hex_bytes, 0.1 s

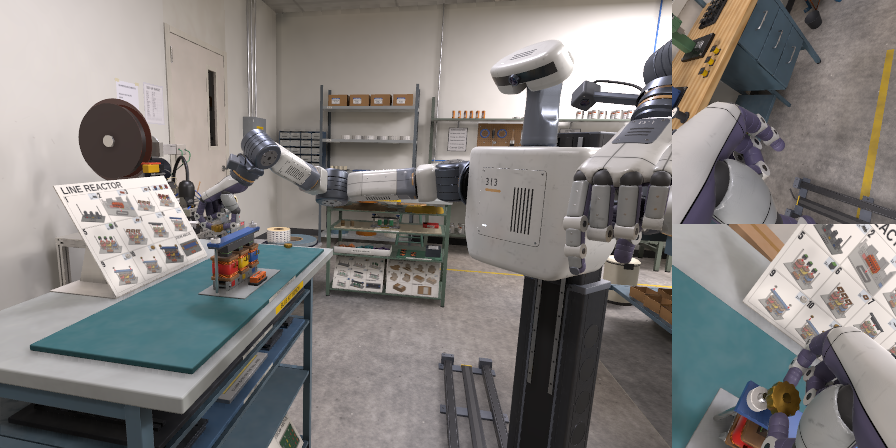R -277 198 977, 0 100 1, -98 0 22, 14, tips 17 25 107, 18 65 108, 6 45 62, -10 43 56, -22 42 51. L 267 99 406, 0 100 0, 87 0 50, 45, tips 15 -6 124, 15 -88 126, 7 -44 74, -10 -40 66, -21 -39 60. Base. Camera 1223, 0 18 98, 100 -2 0

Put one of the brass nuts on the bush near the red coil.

8178068037F67F87FFFFF800800800800800800800800800800800800800800800800800800800800800884800800800800800800800800800800800800800800800800800800
